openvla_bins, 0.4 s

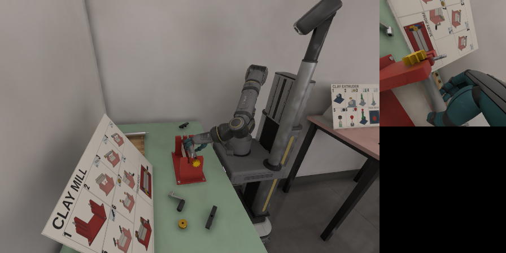R 9 95 739, -40 55 73, -92 -22 -33, 31, tips 12 17 104, 17 61 105, 3 61 106. Base. Camera 536, 5 -87 -48

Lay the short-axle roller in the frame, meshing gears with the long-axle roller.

128 124 125 128 128 128 108 129 129 128 129 127 128 129 128 128 128 128 128
